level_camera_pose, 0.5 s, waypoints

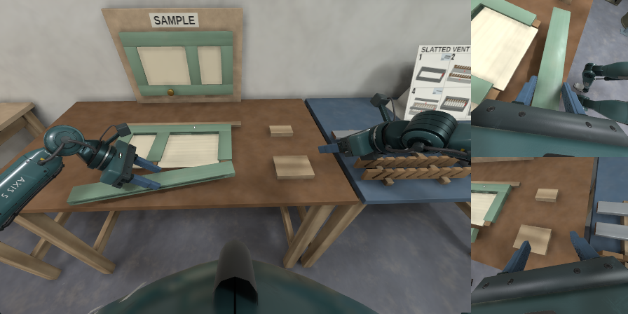R 282 358 411, -31 70 64, 90 1 43, 79. L -223 414 339, 65 75 15, 23 0 -97, 50. Base. Head 0 45. Camera 488, 0 70 71, 100 0 0
R571590353469570564590501543079 L444604335565575515523500403050 B500500500 E500500

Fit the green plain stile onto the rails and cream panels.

L444602337556574536554500416039
